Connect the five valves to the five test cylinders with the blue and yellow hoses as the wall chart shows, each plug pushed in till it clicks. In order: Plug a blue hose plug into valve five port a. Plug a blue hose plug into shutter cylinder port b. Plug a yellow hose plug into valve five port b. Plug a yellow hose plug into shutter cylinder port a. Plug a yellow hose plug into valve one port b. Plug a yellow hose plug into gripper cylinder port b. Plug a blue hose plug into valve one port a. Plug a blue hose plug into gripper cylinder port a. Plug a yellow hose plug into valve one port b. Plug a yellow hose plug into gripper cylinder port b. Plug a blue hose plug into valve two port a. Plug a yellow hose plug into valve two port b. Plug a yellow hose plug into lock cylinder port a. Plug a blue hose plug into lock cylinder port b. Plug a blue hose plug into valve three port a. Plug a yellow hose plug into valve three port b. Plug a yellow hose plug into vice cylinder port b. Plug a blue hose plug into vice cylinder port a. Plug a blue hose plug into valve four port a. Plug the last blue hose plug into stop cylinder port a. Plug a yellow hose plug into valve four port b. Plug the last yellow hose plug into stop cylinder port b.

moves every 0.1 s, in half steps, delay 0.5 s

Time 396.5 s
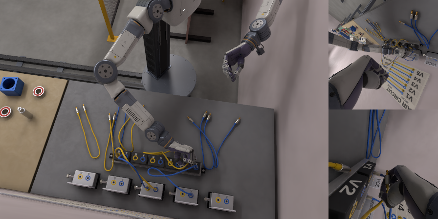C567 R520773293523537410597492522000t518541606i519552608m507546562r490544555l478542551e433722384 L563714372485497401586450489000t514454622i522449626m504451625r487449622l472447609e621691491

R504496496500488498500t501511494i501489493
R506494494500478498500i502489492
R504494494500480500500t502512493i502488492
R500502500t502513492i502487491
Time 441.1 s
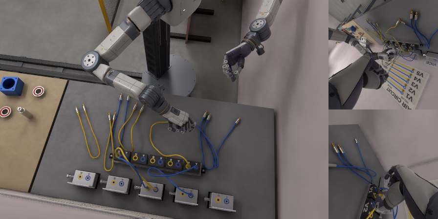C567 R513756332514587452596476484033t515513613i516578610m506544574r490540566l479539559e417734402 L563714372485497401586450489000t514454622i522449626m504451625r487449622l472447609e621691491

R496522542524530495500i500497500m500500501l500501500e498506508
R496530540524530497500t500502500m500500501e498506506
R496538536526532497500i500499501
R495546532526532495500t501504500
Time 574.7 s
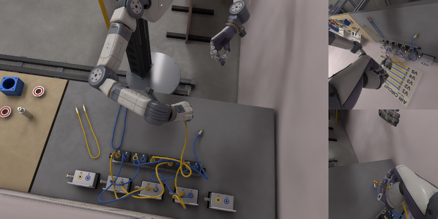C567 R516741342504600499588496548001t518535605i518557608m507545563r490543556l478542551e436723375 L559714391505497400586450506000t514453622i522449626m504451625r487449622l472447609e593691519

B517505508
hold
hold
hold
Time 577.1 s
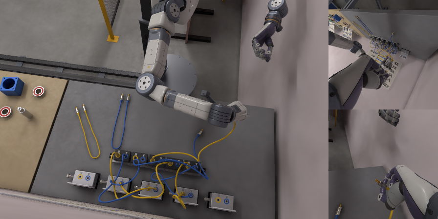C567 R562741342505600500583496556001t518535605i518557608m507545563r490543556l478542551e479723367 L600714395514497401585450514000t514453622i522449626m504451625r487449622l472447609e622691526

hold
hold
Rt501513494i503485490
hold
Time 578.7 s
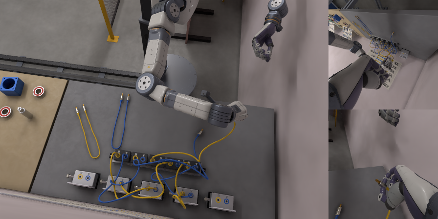C567 R562741342504600500583496556001t517535605i519557608m507545563r490543556l478542551e480723367 L600714395514497401585450514000t514453622i522449626m504451625r487449622l472447609e622691526

R499464485498500500500
R498470460492506500500
R496490435485514501500
R493508420477520501500
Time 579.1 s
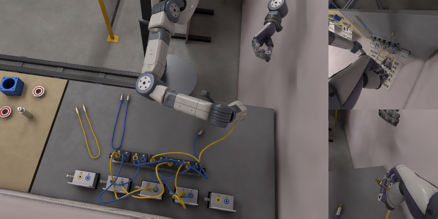C567 R562741342504600500583496556001t517535605i519557608m507545563r490543556l478542551e480723367 L600714395514497401585450514000t514453622i522449626m504451625r487449622l472447609e622691526

R495520422471524499500
R493524428469526501500
R494520435469526501500
R495518437467526500500
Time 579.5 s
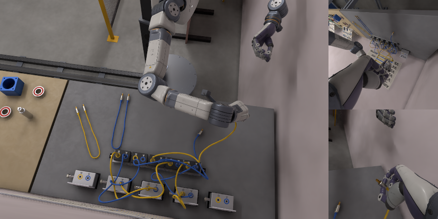C567 R562736338505600498584497555001t517535605i519557608m507545563r490543556l478542551e483722366 L600714395514497401585450514000t514453622i522449626m504451625r487449622l472447609e622691526

R497516439467526498500
R496512441469526499500
R496510441469526499500
R496510443469526499500
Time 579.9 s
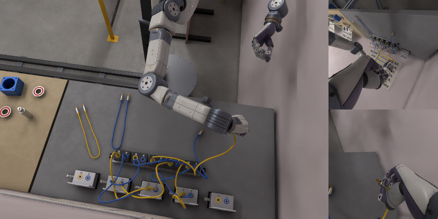C567 R561739322503598480591506540001t517535605i519557608m507545563r490543556l478542551e482721366 L600714395514497401585450514000t514453622i522449626m504451625r487449622l472447609e622691526

R496510443469526501500
R496510443469526501500
R496510441469526499500
R494510441469526499500t503513493
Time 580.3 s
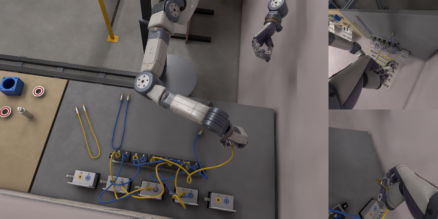C567 R559742308497591460597512520001t517535605i519557608m507545563r490543556l478542551e478720367 L600714395514497401585450514000t514453622i522449626m504451625r487449622l472447609e622691526

R492512440469526501500
R492514440469524501500
R493516436469526501500
R490520434469526501500
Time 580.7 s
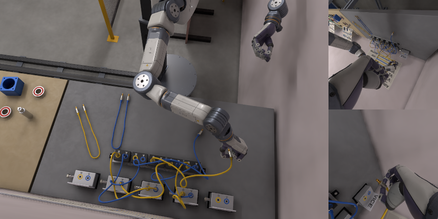C567 R558744296488581443599514499001t517535605i519557608m507545563r490543556l478542551e477720367 L600714395514497401585450514000t514453622i522449626m504451625r487449622l472447609e622691526

R488526431469526501500
R483536426469526501500
R482546423469526501500
R481558434479518501500
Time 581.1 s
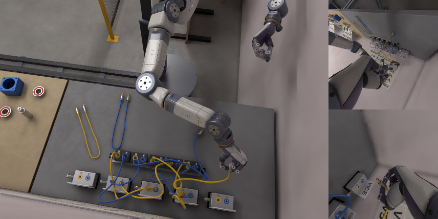C567 R556745283477568430597511478001t518535605i519557608m507545563r490543556l478542551e479724367 L600714395514497401585450514000t514453622i522449626m504451625r487449622l472447609e622691526

R484566447487508501500
R486564464
R491558479
R494546490
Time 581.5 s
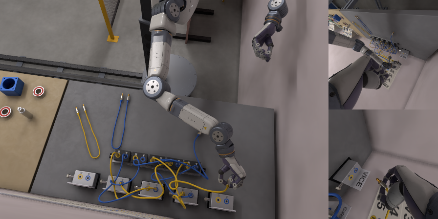C567 R553750269463552423591504459001t519535605i519557608m507545563r490543556l478542551e487731368 L600714395514497401585450514000t514453622i522449626m504451625r487449622l472447609e622691526

R499534498500500500500
R500518500
hold
hold
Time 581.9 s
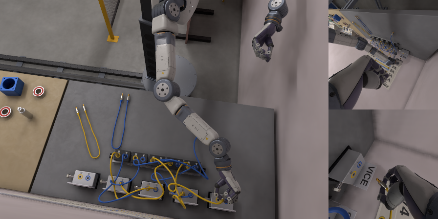C567 R549762257456544422587500451001t519535605i519557608m507545563r490543556l478542551e497737369 L600714395514497401585450514000t514453622i522449626m504451625r487449622l472447609e622691526

R495504495490500508500
R488508489477502517500
R487514486472502522500
R489512487474500520500
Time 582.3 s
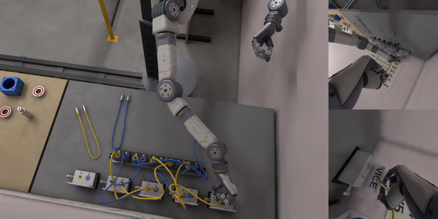C567 R549769256456544422587500451001t519535605i519557608m507545563r490543556l478542551e500739370 L600714395514497401585450514000t514453622i522449626m504451625r487449622l472447609e622691526

R498512493483500512500
R499512498
R500516500
R500518500
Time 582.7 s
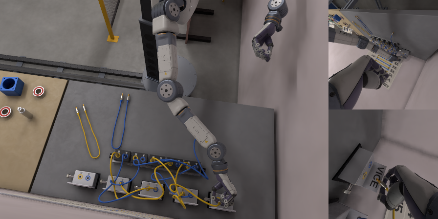C567 R547769255454536419587501451001t519535605i519557608m507545563r490543556l478542551e501740371 L600714395514497401585450514000t514453622i522449626m504451625r487449622l472447609e622691526

R500520500
R499516498
R500512500
R500510500
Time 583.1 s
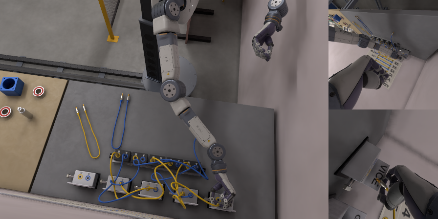C567 R547770254451520415587502450001t519535605i519557607m507545563r490543556l478542551e504743372 L600713396514496401585450514000t514453622i522449626m504451625r487449622l472447609e622691526

R501510502
R501510502
R503510503
R503510503
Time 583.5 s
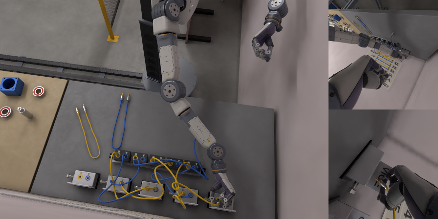C567 R547773254451520415587503450001t519535605i519557607m507545563r490543556l478542551e504744373 L600714395514497401585450514000t514453622i522449626m504451625r487449622l472447609e622691526

R503510505
R501510504
hold
hold
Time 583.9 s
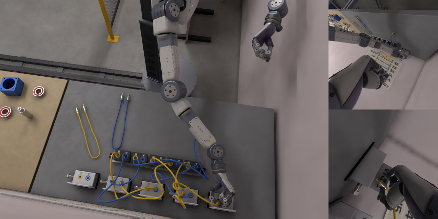C567 R547775255451520416587503450001t519535605i519557607m507545563r490543556l478542551e504745373 L600714395514497401585450514000t514453622i522449626m504451625r487449622l472447609e622691526

hold
hold
R503504503512500493500
R506504508524500487500t501518491i503482487
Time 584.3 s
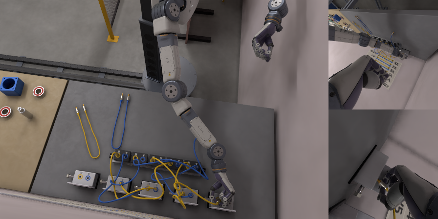C567 R548777255451521416587503450001t519535605i519557607m507545563r490543556l478542551e505746374 L600714395514497401585450514000t514453622i522449626m504451625r487449622l472447609e622691526

R508506510531500483500t502519490i504481486
R508506510529498484500
R508510510519498488500
R506516508509500496500
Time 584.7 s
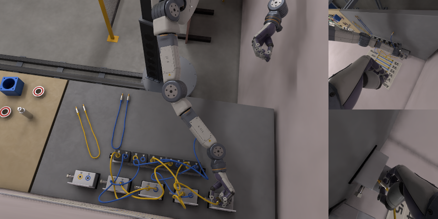C567 R548777255450521416587503450001t519535605i519557607m507545563r490543556l478542551e505746374 L600714395514497401585450514000t514453622i522449626m504451625r487449622l472447609e622691526

R503520503
R503522503
R501524502
R500528502
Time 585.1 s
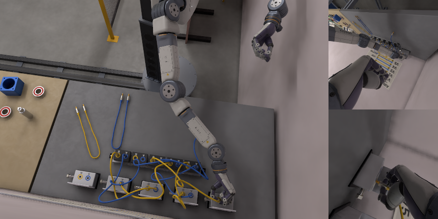C567 R549778257454540421587503450001t517535605i519557607m507545563r490543556l478542551e503743372 L600714395514497401585450514000t514453622i522449626m504451625r487449622l472447609e622691526

R498532500
R498532500
R498528501
Rt504519489i504481488
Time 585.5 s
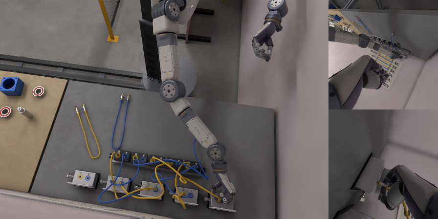C567 R550780258455544422587502451001t517535605i519557607m507545563r490543556l478542551e503743372 L600713395514496401585450514000t514453622i522449626m504451625r487449622l472447609e622691526

hold
hold
hold
R498512500t506517490i504482488
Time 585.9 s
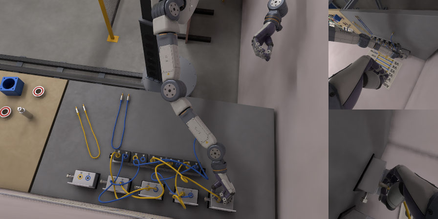C567 R550781258455544422587502451001t515535605i519557607m507545563r490543556l478542551e504744373 L600713396514496401585450514000t514453622i522449626m504451625r487449622l472447609e622691526

R500502500t504513493i503486492
R500502500t501505498i501495498
Rt499499500i500501500
Rt499497500i500503500
Rt499495500i499504499
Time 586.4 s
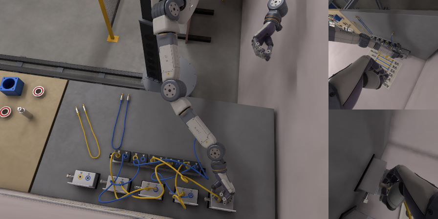C567 R550782259455544422587502451001t514536605i518557608m507545563r490543556l478542551e504744373 L600713396514496401585450514000t514453622i522449626m504451625r487449622l472447609e622691526

Rt501494501i499506499m500499505r500498504l500498503
Rt503496501m500498507r500499504l501497505
Rt503500500i500502500m500498508r500498507l501498506
R501496502t501495500i499506500m500500506
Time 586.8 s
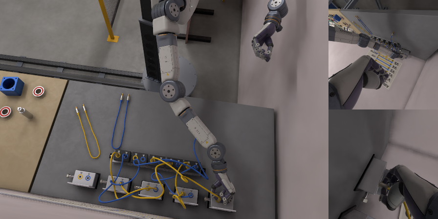C567 R550781259455544423587503451003t514534606i518559608m507545563r490543556l478542551e503744373 L600713395514497401585450514000t514453622i522449626m504451625r487449622l472447609e622691526

R509492515t499485505i498517506r500500503l500500504e482498498
R516484529t499482513i497525517m500500502r500500502l500500502
R525476548t499477516i498524516r500500502
R534468564t501483511i500514508l501500501
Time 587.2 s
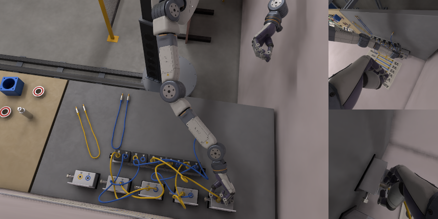C567 R550782259454544423587503451011t516528606i517565607m507544569r490541559l478540555e503744373 L600714395514497401585450514000t514453622i522449626m504451625r487449622l472447609e622691526

R540464580t502489505r500500501
R544462589t500496501r500500501
R547464594
R548466596500500498500
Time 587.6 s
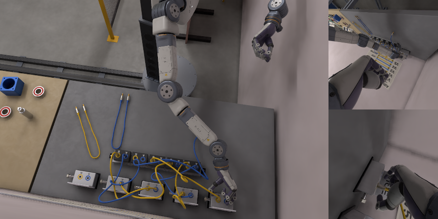C567 R552779263455544422587503451039t515512616i514588621m507543574r490541564l478539559e500744372 L600714395514497401585450514000t514453622i522449626m504451625r487449622l472447609e622691526

R548470596506500491500t499499500
R548472596513500483500
R545476594516500475500
R537478590520498470500
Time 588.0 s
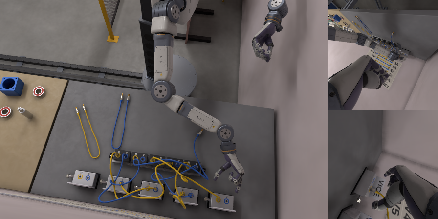C567 R560772279455544422587503451057t516498624i515597625m507543574r490541566l479539560e493745373 L600714395514497401585450514000t514453622i522449626m504451625r487449622l472447609e622691526

R523474580522498468500e483500502
R507470572523498467500t500506500i500493500
R481466559523498467500t501510496i500487491
R457470547523498467500t500512490i500488489
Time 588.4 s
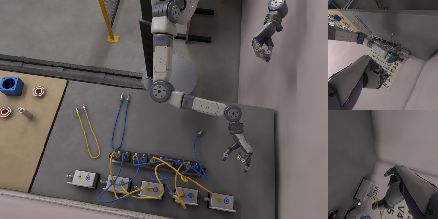C567 R570766299459551424588498452058t515497624i515597625m507543574r490541566l479539560e491747374 L600714395514497401585450514000t514453622i522449626m504451625r487449622l472447609e622691526

R439472538523498467500t501513483i501489484
R432480535523498467500t501510486i502490490e400480520
R432488533523498467500t501512492i502490495
R431496530522498468500t501510498i501491499
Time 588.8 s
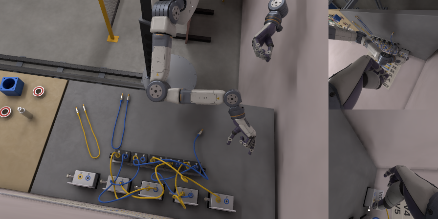C567 R574761315474569433586485452052t515500624i515592625m507543574r490541566l479539560e487748375 L600714395514497401585450514000t514453622i522449626m504451625r487449622l472447609e622691526

R429504528528500480500t501510499
R431510528535498492500t500505500
R436522527539498499500t499498499i500497498r500500499l500500499
R438536524539498499500i500498500r500499500l500499500
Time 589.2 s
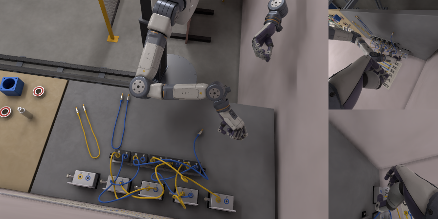C567 R563757324494583444582473450027t516517608i516575608m507543574r490541566l479539560e469743377 L600714395514497401585450514000t514453622i522449626m504451625r487449622l472447609e622691526

R441554520541498500500t500501500
R448566518539496501500r500500501
R461574515534496502500t501504500l500501500
R472578512531498501500t501503499i501495498r500501499l500501499
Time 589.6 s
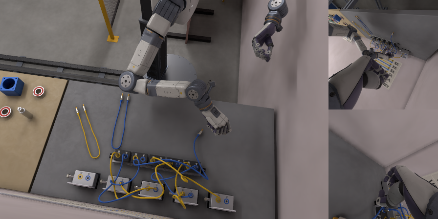C567 R550758331505593463580473446013t517527607i517568608m507543574r490541566l479539560e456750387 L600714395514497401585450514000t514453622i522449626m504451625r487449622l472447609e622691526

R484572506520498501500t501501500i500499500r500501500l500501500
R491560504510498500500i500501500r500500501
R497544503r500500501
R500532502502500500500
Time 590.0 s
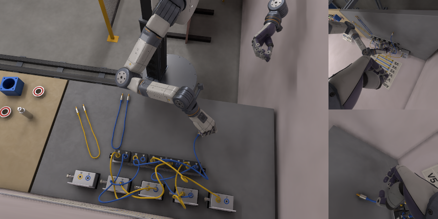C567 R538770336506599489581489442013t517527606i517566608m507543574r490540566l479538560e451754394 L600714395514497401585450514000t514453622i522449626m504451625r487449622l472447609e622691526

R500518500
hold
hold
hold
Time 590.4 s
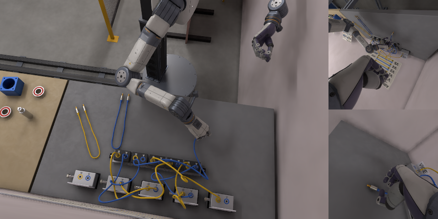C567 R535784338505600502582497442011t518528606i518565607m507543574r490540566l478540560e450758398 L600714395514497401585450514000t514453622i522449626m504451625r487449622l472447609e622691526

R504514499498502500500
R506528500
R506538500498502501500
R505538497
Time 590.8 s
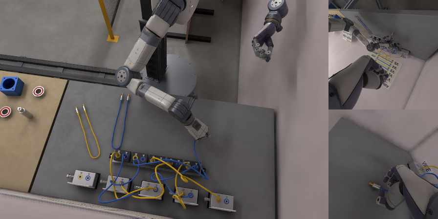C567 R535787338505600502582497442011t518528606i518566607m507543574r490541567l478540560e450759400 L600714395514497401585450514000t514453622i522449626m504451625r487449622l472447609e622691526

R504532499
R502522500
hold
R500504500
hold
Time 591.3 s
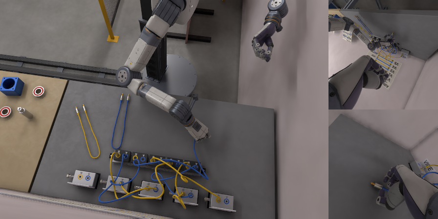C567 R536792338505600501581497441011t518528606i518566607m507543574r490541567l478540560e450760401 L600714395514497401585450514000t514453622i522449626m504451625r487449622l472447609e622691526

Rt500505500i501495500
hold
Ri500495500
Rt500502500i500495500
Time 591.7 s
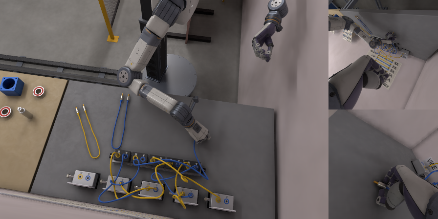C567 R536797338505600501581497441011t518528606i518566607m507543574r490541567l478540560e451762402 L600714395514497401585450514000t514453622i522449626m504451625r487449622l472447609e622691526

Ri500495500
Rt500498500i500499500
Rt500504497i501496497m500500499r500500498l501500499
Rt501511494i502491494m500500497r500500497l501500497
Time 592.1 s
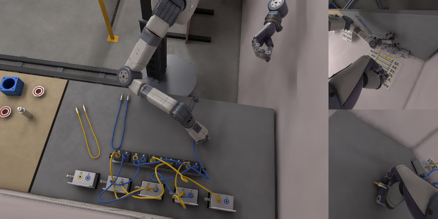C567 R536797338505600501581497441006t518531607i518562608m507543574r490541567l478540560e451762402 L600714395514497401585450514000t514453622i522449626m504451625r487449622l472447609e622691526

Rt502514492i503488492r500500497
Ri502489493m500500497r500500497l500500497
Rt501514494i502487494m500500497r500500497
Rt501513494m500500497r500500497l501500498
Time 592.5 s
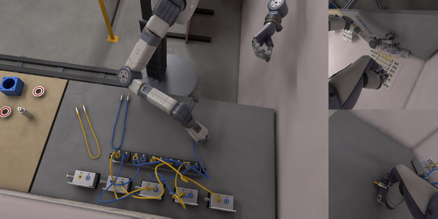C567 R536797338505600501581497441004t518532607i518558608m507543574r490541567l478540560e451762402 L600714395514497401585450514000t514453622i522449626m504451625r487449622l472447609e622691526

R500498500m500500497r500500497l501501498
R500496500i502486492m500500497l500501498
R500492500m500500497r500501497l500500498
R500488500m500500497l500500498
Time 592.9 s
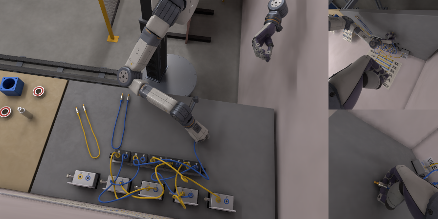C567 R536797338505600501581497441000t518535605i519557606m507543570r490540563l479540557e451762402 L600714395514497401585450514000t514453622i522449626m504451625r487449622l472447609e622691526

R500484500
R500478500t503513493m500501499r500501498l500501499e496488491
R500480500e496488491
R500488500
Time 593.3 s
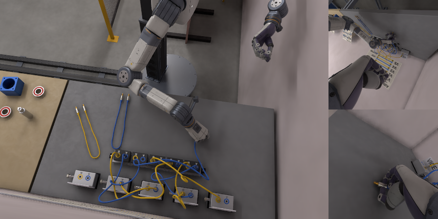C567 R536796338505600501581497441000t517535605i520557608m507543566r490540560l479541554e451762402 L600714395514497401585450514000t514453622i522449626m504451625r487449622l472447609e622691526

Ri500487491m500501499r499501499l500501499
hold
hold
hold
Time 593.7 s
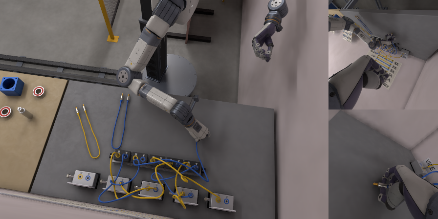C567 R536793338505600501581497441000t517535605i521557608m507544564r490541557l479541552e450761401 L600714395514497401585450514000t514453622i522449626m504451625r487449622l472447609e622691526

hold
R504478499
R510454494
R522432487495500503500
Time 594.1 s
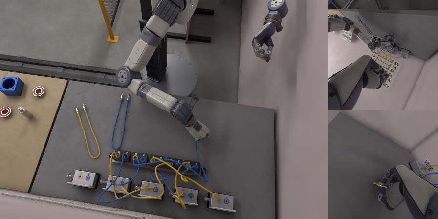C567 R536792338505600501581497441001t517535605i520557607m507545563r490542556l478542551e450760400 L600714395514497401585450514000t514453622i522449626m504451625r487449622l472447609e622691526

R533426482488500507500
R548418471480500514500
R559416461473500518500
R562424449468500519500
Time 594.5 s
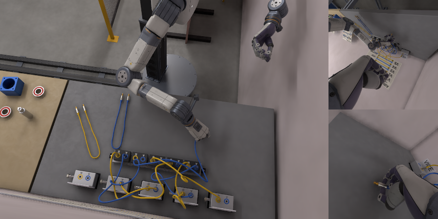C567 R536791338504600501581497441001t518535606i519557607m507545563r490543556l478542551e450759400 L600714395514497401585450514000t514453622i522449626m504451625r487449622l472447609e622691526

R559438447468502519500t503514493i502487492r500501500
R549450444468502519500
R540462448471500517500
R532470446473500516500
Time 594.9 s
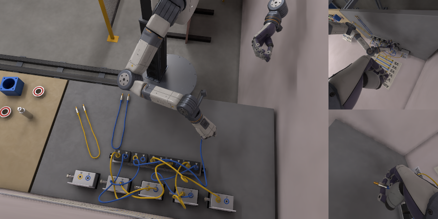C567 R543776334500600493581496442001t518535606i519557607m507545563r490543556l478542551e454752390 L600714395514497401585450514000t514453622i522449626m504451625r487449622l472447609e622691526

R529474435471500516500e558510483
R529480427469500517500e570546493
R530488421468500521500
R523490415466500522500
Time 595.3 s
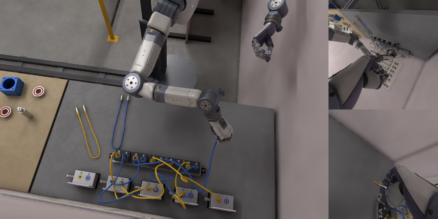C567 R554762323486595472581495442001t519535606i519557607m507545563r490543556l478542551e464734375 L600714395514497401585450514000t514453622i522449626m504451625r487449622l472447609e622691526

R518496410464500522500
R512500404464500520500
R506504401466500520500
R502510393466500520500
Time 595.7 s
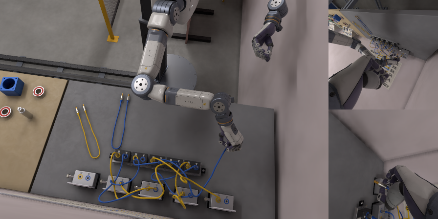C567 R559756309475585454582493443001t519534606i519557607m507545563r490543556l478542551e475732370 L600714395514497401585450514000t514453622i522449626m504451625r487449622l472447609e622691526

R496516390468500519500
R489522394473498516500
R486532408483498510500
R486544424
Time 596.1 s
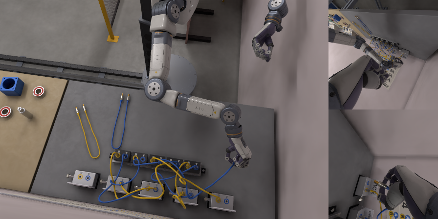C567 R563754290463567436582492444001t519534606i519557607m507545562r490543556l478542551e488737370 L600714395514497401585450514000t514453622i522449626m504451625r487449622l472447609e622691526

R490552450
R492554473
R497548489
R497536495
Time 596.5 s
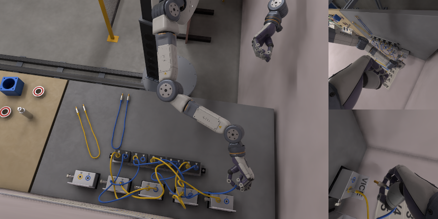C567 R562755267454547425583492445001t520534606i519557607m507545562r490543556l478542551e501738370 L600714395514497401585450514000t514453622i522449626m504451625r487449622l472447609e622691526

R500520500
hold
hold
hold
